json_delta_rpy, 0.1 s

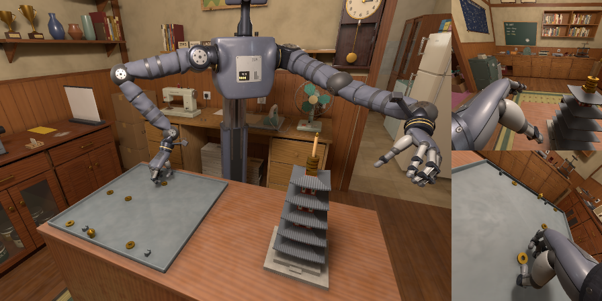R 237 -443 23, 5 5 -100, 67 -74 0, 23, tips 17 21 106, 17 73 108, 6 44 74, -10 40 66, -21 39 59. L 786 145 293, 3 -70 -71, -93 24 -28, 96, tips 15 12 123, 21 -106 124, 4 -106 125, -13 -107 122, -28 -104 102. Base. Camera 1151 -387 580, -88 23 -42, 26 97 -1

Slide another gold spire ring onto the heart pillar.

{"right": {"position": {"x": 0.2, "y": 0.0, "z": -4.9}}}
